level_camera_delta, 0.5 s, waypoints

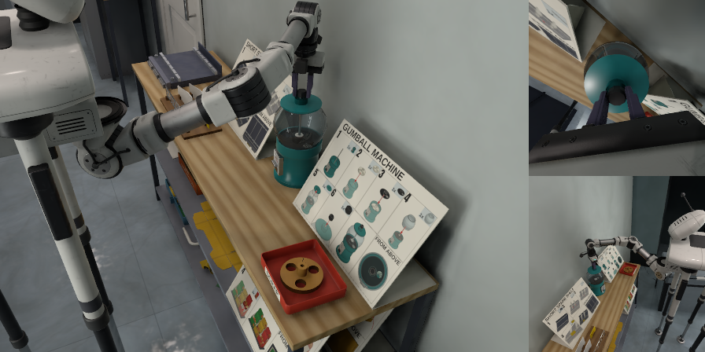R 112 611 1216, 0 100 -1, 97 0 -26, 30. Camera 909, 0 60 80, 100 0 0

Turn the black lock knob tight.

R501500500500503499540
